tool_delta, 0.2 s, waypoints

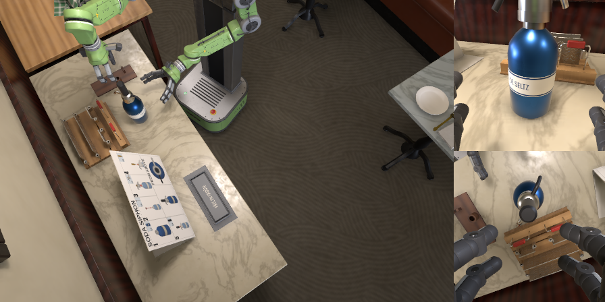R -451 985 679, 0 100 0, 18 0 -98, 60, tips 18 -38 147, 18 38 147, -18 38 146, -18 -38 147. L -347 1257 762, -72 18 -67, -68 -1 73, 126, tips 18 73 147, 18 -73 147, -18 -73 147, -18 73 147. Base. Camera 2180, 0 94 34, 100 0 0

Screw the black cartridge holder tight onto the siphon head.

R500501500500500500501t500500500i500501500m500501500r500499500 L502500491500501500500t500500500i500501500m500500500r500500500 B500500500
